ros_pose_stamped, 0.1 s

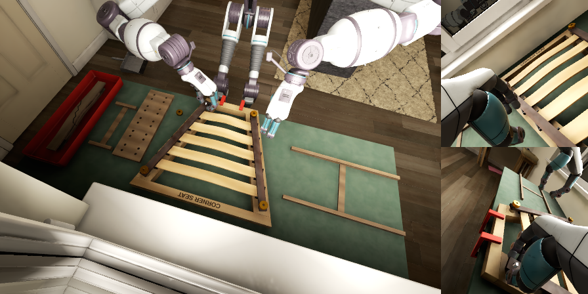R 563 -80 64, 0 0 -100, 36 93 0, 20, tips 21 37 153, 33 78 154, 8 78 154. L 683 188 155, 0 0 -100, -99 15 0, 36, tips 21 -29 153, 34 -86 154, 9 -86 154. Base. Camera 1154 88 789, -47 -7 -88, -21 98 3
right_pose: {position: {x: 0.5632, y: -0.0802, z: 0.0644}, orientation: {x: -0.183, y: -0.983, z: -0.002, w: 0.002}}
right_gripper: {position: 0.0200}
right_thumb: {thumb_x: 0.0213, thumb_y: 0.0375, thumb_z: 0.1526}
right_index: {index_x: 0.0330, index_y: 0.0778, index_z: 0.1544}
right_middle: {middle_x: 0.0084, middle_y: 0.0779, middle_z: 0.1544}
left_pose: {position: {x: 0.6826, y: 0.1877, z: 0.1547}, orientation: {x: -0.653, y: 0.757, z: -0.002, w: 0.001}}
left_gripper: {position: 0.0360}
left_thumb: {thumb_x: 0.0211, thumb_y: -0.0295, thumb_z: 0.1530}
left_index: {index_x: 0.0335, index_y: -0.0858, index_z: 0.1543}
left_middle: {middle_x: 0.0091, middle_y: -0.0860, middle_z: 0.1541}
base: {forward: 0.0000, left: 0.0000, turn_left: 0.000}

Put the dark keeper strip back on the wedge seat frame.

right_pose: {position: {x: 0.5636, y: -0.0808, z: 0.0622}, orientation: {x: -0.183, y: -0.983, z: -0.001, w: -0.002}}
right_gripper: {position: 0.0052}
right_thumb: {thumb_x: 0.0236, thumb_y: 0.0633, thumb_z: 0.1437}
right_index: {index_x: 0.0314, index_y: 0.0650, index_z: 0.1504}
right_middle: {middle_x: 0.0081, middle_y: 0.0654, middle_z: 0.1490}
left_pose: {position: {x: 0.6826, y: 0.1877, z: 0.1546}, orientation: {x: -0.653, y: 0.757, z: -0.002, w: 0.001}}
left_gripper: {position: 0.0358}
left_thumb: {thumb_x: 0.0212, thumb_y: -0.0297, thumb_z: 0.1530}
left_index: {index_x: 0.0336, index_y: -0.0857, index_z: 0.1543}
left_middle: {middle_x: 0.0092, middle_y: -0.0868, middle_z: 0.1543}
base: {forward: 0.0000, left: -0.0001, turn_left: 0.000}
